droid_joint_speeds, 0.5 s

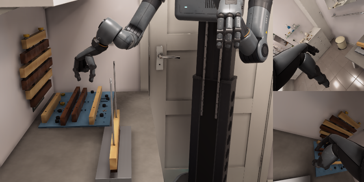R joints 22 24 -25 92 -6 -110 106, 569 -308 285, 7 0 -100, 10 -100 0, 22, tips 17 19 124, 26 71 125, 6 44 75, -13 40 66. L joints 20 8 -12 128 -10 -115 30, 509 216 464, 0 0 -100, -94 -33 0, 96, tips 17 13 122, 29 -106 123, 6 -107 125, -18 -107 121. Torso joints 897. Camera 1424 490 627, -79 -51 -33, -54 84 -2

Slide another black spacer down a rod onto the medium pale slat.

[-0.47, -0.09, 0.45, 0.27, -0.28, -0.14, 0.03, 0.83, 0.000, 0.008, -0.001, 0.000, 0.005, 0.001, 0.000, 0.000, 0.001, 0.000, -0.001, 0.002, 0.00, 0.00, 0.00, 0.00, 0.00, 0.00, 0.00, 0.00, 0.000, 0.000, 0.000, 0.000, 0.000, 0.000, 0.000, 0.000, 0.000, 0.000, 0.000, 0.000, 0.001]
